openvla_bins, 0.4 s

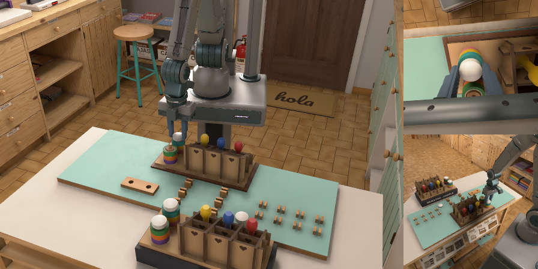R -78 -1 1263, 0 84 55, 93 20 -31, 35. Base. Camera 1592, 0 -83 -55

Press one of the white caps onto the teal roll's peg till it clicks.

128 122 125 128 128 128 108 128 128 128
